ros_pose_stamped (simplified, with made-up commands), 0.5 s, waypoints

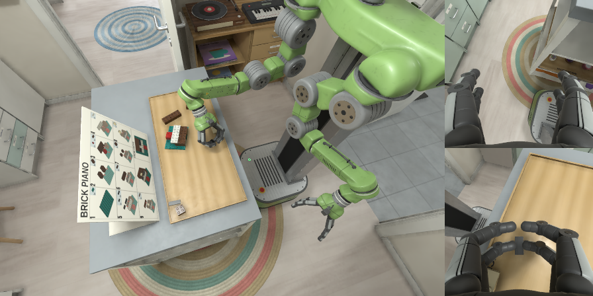R 440 10 58, -23 59 -77, 94 35 0, 6, tips 18 -11 131, 18 11 131, -18 13 132, -18 -13 132. L 168 421 -10, 52 16 -84, 27 -96 -2, 126, tips 18 74 147, 18 -74 147, -18 -74 147, -18 74 147. Base. Camera 547 442 835, -15 -46 -88, -96 29 1
right_pose: {position: {x: 0.4402, y: 0.0105, z: 0.0577}, orientation: {x: -0.537, y: -0.774, z: -0.190, w: 0.277}}
right_gripper: {position: 0.0058}
right_thumb: {thumb_x: 0.0184, thumb_y: -0.0108, thumb_z: 0.1309}
right_index: {index_x: 0.0184, index_y: 0.0110, index_z: 0.1308}
right_middle: {middle_x: -0.0184, middle_y: 0.0128, middle_z: 0.1318}
right_ring: {ring_x: -0.0184, ring_y: -0.0128, ring_z: 0.1319}
left_pose: {position: {x: 0.1677, y: 0.4212, z: -0.0099}, orientation: {x: -0.949, y: -0.131, z: -0.282, w: 0.047}}
left_gripper: {position: 0.1261}
left_thumb: {thumb_x: 0.0184, thumb_y: 0.0740, thumb_z: 0.1466}
left_index: {index_x: 0.0184, index_y: -0.0741, index_z: 0.1465}
left_middle: {middle_x: -0.0184, middle_y: -0.0741, middle_z: 0.1465}
left_ring: {ring_x: -0.0184, ring_y: 0.0741, ring_z: 0.1465}
base: {forward: 0.0000, left: 0.0000, turn_left: 0.000}

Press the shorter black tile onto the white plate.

right_pose: {position: {x: 0.5187, y: -0.0520, z: 0.0708}, orientation: {x: -0.675, y: -0.667, z: -0.224, w: 0.220}}
right_gripper: {position: 0.0059}
right_thumb: {thumb_x: 0.0184, thumb_y: -0.0111, thumb_z: 0.1309}
right_index: {index_x: 0.0184, index_y: 0.0109, index_z: 0.1310}
right_middle: {middle_x: -0.0184, middle_y: 0.0058, middle_z: 0.1278}
right_ring: {ring_x: -0.0184, ring_y: -0.0058, ring_z: 0.1279}
left_pose: {position: {x: 0.1678, y: 0.4212, z: -0.0100}, orientation: {x: -0.949, y: -0.130, z: -0.283, w: 0.048}}
